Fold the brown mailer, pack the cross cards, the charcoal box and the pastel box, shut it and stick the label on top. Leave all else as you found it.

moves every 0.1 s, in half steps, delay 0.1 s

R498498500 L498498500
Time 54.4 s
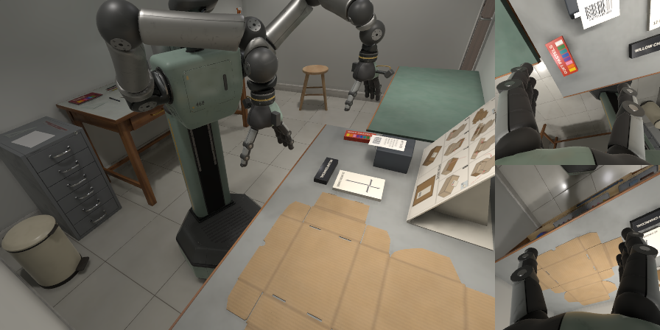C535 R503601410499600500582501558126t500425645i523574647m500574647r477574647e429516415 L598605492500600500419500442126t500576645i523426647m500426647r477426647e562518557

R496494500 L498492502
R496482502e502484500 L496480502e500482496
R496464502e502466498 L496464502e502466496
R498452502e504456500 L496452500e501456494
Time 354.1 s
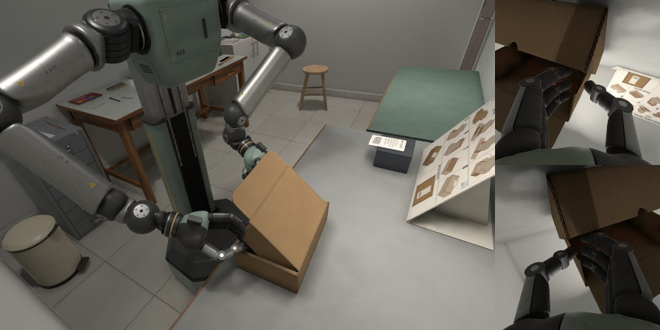C535 R484626354594533490518477596006t500489641i523514645m500513645r477512645e368544372 L512625404558534426571523566019t500520645i523482647m500482646r477482647e529546478

R467486440 L527486567500500500500
R490478430505502511500m500501500 L528486556503502512500
R513464439510504521500 L518482532503502525500
R534448448511506529500t500499500 L510482519507502531500e515406492
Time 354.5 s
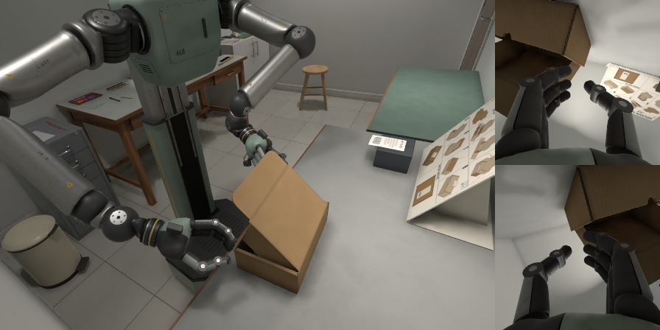C535 R477623344593536490519476595018t500482645i523517647m500517647r477517647e364539374 L515622416556537426571525566019t500520645i523482647m500482646r477482647e539546488

R545442455512506534500 L504486515508502535500e500378480
R555436458514506536500 L505484511510502537500
R555440460514506536500 L507484511510502537500e503378510
R555442462512506536500e584472467 L505484511510504537500e529420548
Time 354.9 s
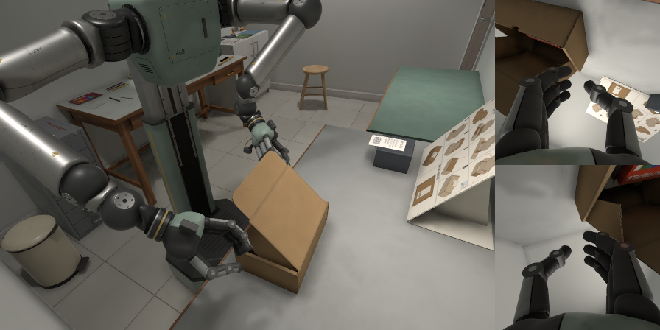C535 R488610331580560491530473591019t500481645i523518647m500518647r477518647e371533370 L517619419542555428562540567019t500520645i523482647m500482646r477482647e541517487

R556444466512506536500 L503482510510504537500e551462578
R559452477514506536500 L503480508508504537500e560496593
R561466493514506536500 L503478506508504539500e559512603
R572482518512506534500 L503478506508504539500e551526600
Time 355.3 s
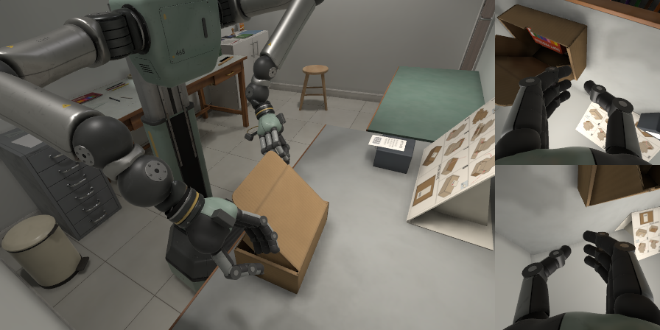C535 R498601325564576495540473588019t500481645i523518647m500518647r477518647e387527365 L517616420526568431553550569019t500520645i523482647m500482646r477482647e550512500

R584498542511506531500 L503478506508504537500e542534595
R584516562509504527500 L505482507508504537500
R578526571507504523500 L507482507508504537500
R572530573508504521500 L505482507508504537500
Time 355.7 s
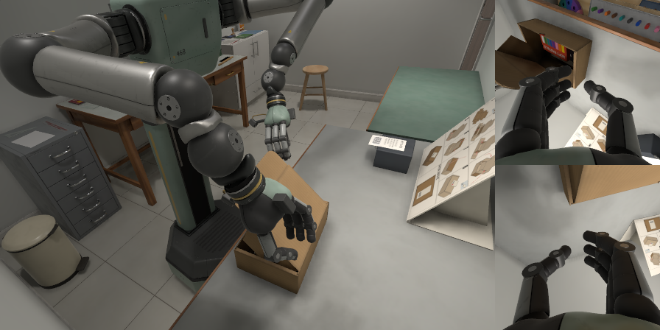C535 R515600332545589500549476584019t500481645i523518647m500518647r477518647e415522365 L518612422503576435539559571019t500520645i523482647m500482646r477482647e558517519

R572528573508504521500 L503482506508504537500
R574528577508504521500 L505482507508504537500
R574530573506504521500 L505482509508504537500e505504525
R567528566506504519500 L503484508506502533500e504502519
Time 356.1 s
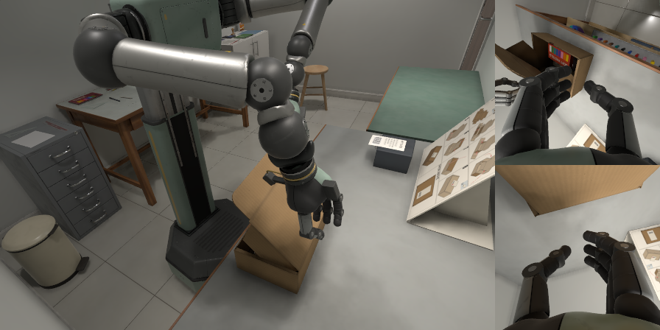C535 R530607347531595504555479581019t500481645i523518647m500518647r477518647e441523373 L518609423480577440524563574019t500520645i523482647m500482646r477482647e560518528

R557526561506502517500e631518607 L503486506507502529500e503510512
R541518549505502513500e609522603 L501488506507504531500e501516510
R521498525e559516563 L502484504508504533500
R501496508e521510525 L502484504508502535500
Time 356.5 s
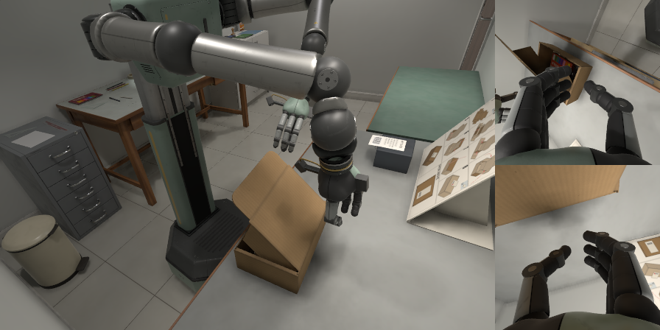C535 R543613359518598508559483579019t500481645i523518647m500518647r477518647e467526393 L519606424460573445510563577019t500520645i523482647m500482646r477482647e561519532

Re507508509 L500486502508502537500
L502486502508504537500
L502486502508504537500
L502486502508504537500
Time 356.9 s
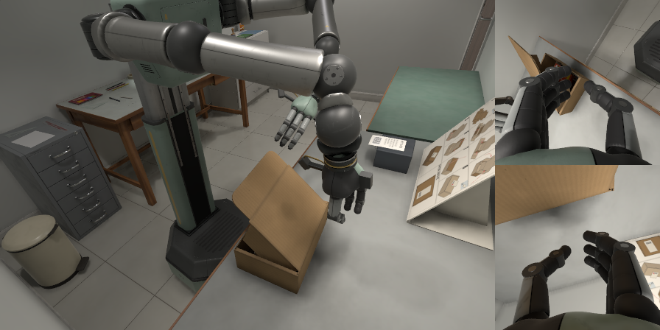C535 R544612359518598508559483579019t500481645i523518647m500518647r477518647e469527395 L519603425441563450495559580019t500520645i523482647m500482646r477482647e561523533

L502488500510504537500
L500488498510504535500
L498488498508502535500
L496480485505502529500
